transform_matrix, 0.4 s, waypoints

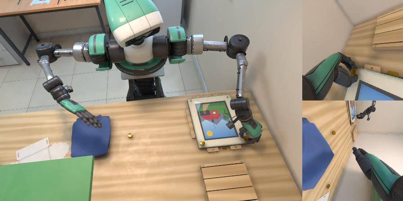R 497 -293 190, 76 -12 -64, 17 99 1, 30, tips 55 104 74, 27 144 97, 5 153 102, -18 145 97, -40 123 85. L 553 491 36, -2 2 -100, -72 -70 0, 17, tips 16 -30 124, 24 -62 125, 6 -61 125, -10 -40 60, -21 -39 55. Base. Camera 888 55 922, -57 -1 -82, 7 100 -6
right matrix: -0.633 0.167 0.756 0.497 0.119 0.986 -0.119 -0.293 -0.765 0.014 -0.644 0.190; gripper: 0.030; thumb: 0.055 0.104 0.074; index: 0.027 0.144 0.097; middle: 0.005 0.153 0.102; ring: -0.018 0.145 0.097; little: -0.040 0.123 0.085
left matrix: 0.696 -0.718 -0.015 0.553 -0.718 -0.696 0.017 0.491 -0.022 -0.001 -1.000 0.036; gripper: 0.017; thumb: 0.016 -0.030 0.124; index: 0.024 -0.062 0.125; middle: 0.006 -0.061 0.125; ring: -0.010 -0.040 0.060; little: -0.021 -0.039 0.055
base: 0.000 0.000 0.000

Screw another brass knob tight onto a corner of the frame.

right matrix: -0.637 0.166 0.753 0.497 0.118 0.986 -0.117 -0.293 -0.762 0.014 -0.648 0.190; index: 0.027 0.144 0.096; ring: -0.018 0.143 0.098
left matrix: -0.016 -1.000 -0.013 0.551 -1.000 0.015 0.013 0.491 -0.013 0.014 -1.000 0.034; gripper: 0.002; thumb: 0.016 -0.048 0.118; index: 0.022 -0.049 0.121; middle: 0.005 -0.052 0.120; ring: -0.010 -0.041 0.057; little: -0.021 -0.040 0.053
